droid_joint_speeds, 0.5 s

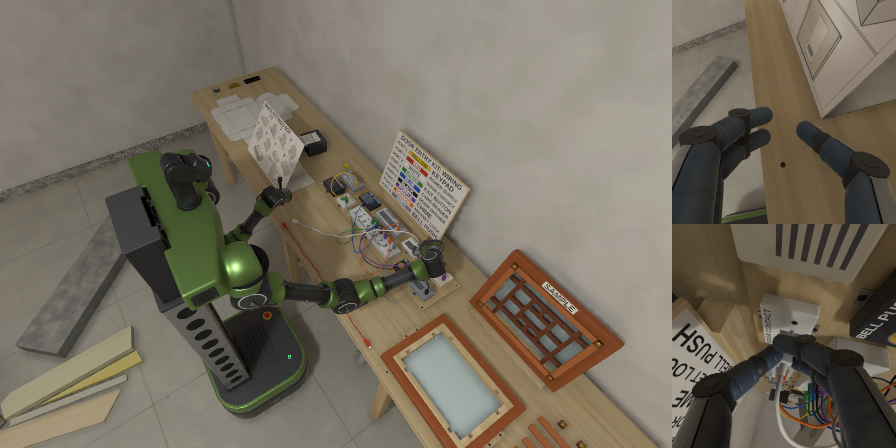R joints 15 45 61 54 -66 160, 788 -237 74, 13 63 -77, -95 -15 -28, 0, tips 0 -9 145, 12 -1 143, -12 12 146. L joints -2 -9 141 -27 -92 132, 403 365 71, 0 77 -64, 92 -24 -30, 22, tips 0 20 146, 12 -19 146, -12 -19 147. Torso joints 488. Base. Camera 20 -798 1360, 33 52 -79, 85 -53 0

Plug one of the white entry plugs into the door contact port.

[0.00, -0.02, -0.04, 0.02, 0.04, -0.05, 1.00, 0.000, 0.000, 0.000, 0.000, 0.000, 0.000, 0.000, 0.000, 0.000, 0.00, 0.00, 0.00, 0.00, 0.00, 0.00, 0.83, 0.000, 0.000, 0.000, 0.000, 0.000, 0.000, 0.000, 0.000, 0.000, 0.000, 0.000, 0.000, 0.000]
